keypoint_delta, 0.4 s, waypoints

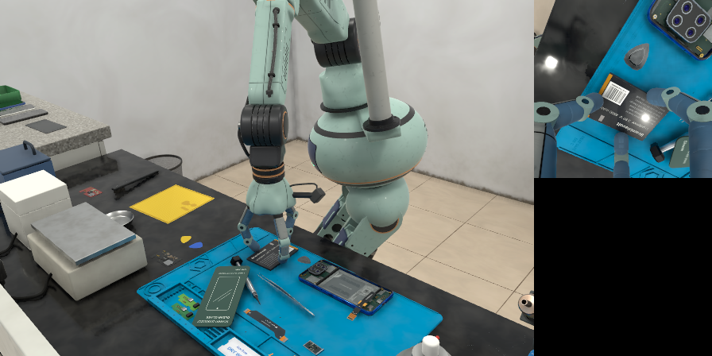R -25 536 845, 0 100 0, -66 0 -75, 58, tips 0 -33 145, 35 18 146, -34 17 146. Camera 557, -3 42 91, 100 7 0

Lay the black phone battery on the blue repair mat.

R500504500491500490509500511t500506498i485494496m514494496
